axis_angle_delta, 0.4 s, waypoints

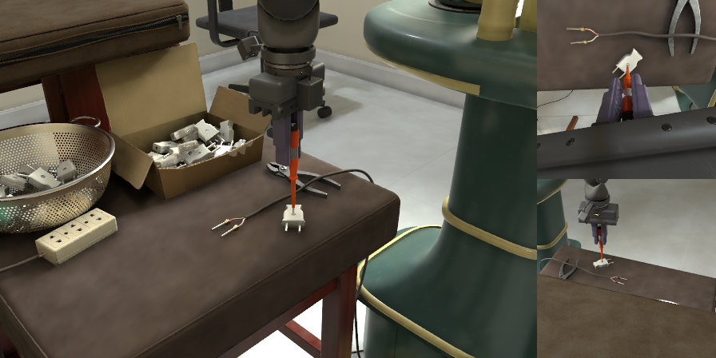R 90 397 112, 0 1 -100, 18 -98 -1, 14. Camera -411 885 464, 65 -58 -49, -68 -74 -2

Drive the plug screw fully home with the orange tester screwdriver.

position: 0.0 0.0 0.2; rotation: -0.02 -1.00 -0.04 0.2; gripper: 0.5
